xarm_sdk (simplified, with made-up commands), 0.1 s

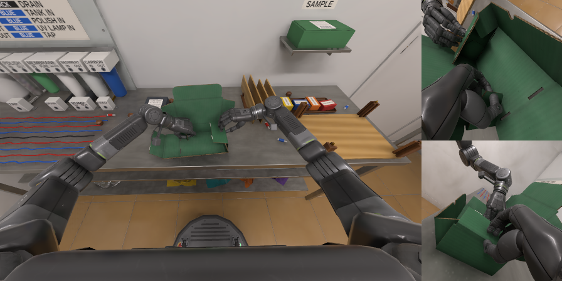R 507 -77 83, -5 56 -83, -8 83 56, 15, tips 17 36 121, 21 66 124, 4 67 124, -13 68 122, -27 70 109. L 518 109 25, 27 1 -96, -5 100 -1, 0, tips 24 -40 104, 19 -55 107, 7 -46 61, -10 -43 56, -22 -42 51. Base. Head -1 51. Camera 82 -3 575, 60 -1 -80, -2 -100 0
right.set_servo_cartesian([506.9, -76.7, 82.8, 146.1, 0.1, -174.7])
right.set_gripper_position(136)
right.move_thumb(17.3, 36.3, 121.2)
right.move_index(21.0, 66.1, 124.1)
right.move_middle(4.5, 67.2, 123.7)
right.move_ring(-12.7, 67.5, 121.5)
right.move_little(-27.3, 69.9, 109.2)
left.set_servo_cartesian([517.9, 109.5, 25.1, -179.5, 15.9, -177.1])
left.set_gripper_position(0)
left.move_thumb(24.0, -40.2, 104.4)
left.move_index(18.7, -55.5, 107.1)
left.move_middle(6.5, -45.8, 60.7)
left.move_ring(-9.7, -43.2, 56.0)
left.move_little(-21.9, -41.8, 51.0)
base.move(0.0, 0.0, 0.0)
head.move(-1.0, 51.3)

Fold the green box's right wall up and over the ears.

right.set_servo_cartesian([508.0, -72.9, 77.1, 146.5, 0.0, -174.5])
right.set_gripper_position(211)
right.move_thumb(15.3, 29.7, 122.9)
right.move_index(20.9, 69.4, 124.9)
right.move_middle(4.5, 68.1, 124.6)
right.move_ring(-12.7, 66.9, 121.5)
right.move_little(-27.2, 69.4, 109.1)
left.set_servo_cartesian([512.9, 108.9, 6.1, -180.1, 14.9, -177.7])
left.move_thumb(21.1, -59.6, 92.6)
left.move_index(22.6, -37.7, 93.9)
left.move_middle(6.6, -44.9, 62.7)
left.move_ring(-9.8, -43.4, 55.8)
left.move_little(-21.7, -41.9, 51.2)
base.move(0.0, 0.1, 0.0)
